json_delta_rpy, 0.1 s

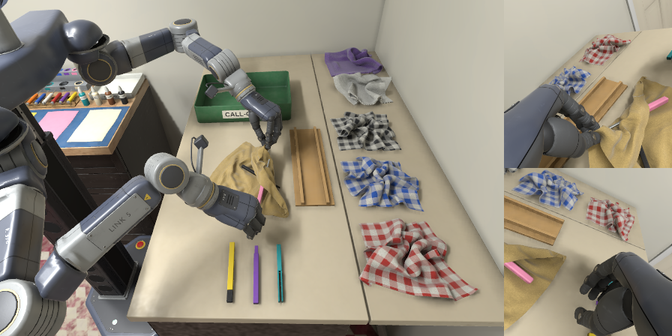R 530 -206 58, 5 22 -97, 99 -17 1, 18, tips 15 30 124, 21 63 125, 4 63 126, -12 64 122, -28 66 109. L 581 29 89, 9 -25 -96, -86 46 -20, 0, tips 17 -40 125, 23 -53 127, 8 -50 126, -12 -47 122, -27 -49 109. Base. Camera 602 -637 641, -7 71 -70, 100 4 -7

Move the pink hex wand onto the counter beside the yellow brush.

{"right": {"position": {"x": 3.0, "y": 10.4, "z": 0.6}, "rotation": {"roll": 0.9, "pitch": -0.1, "yaw": -1.1}}}
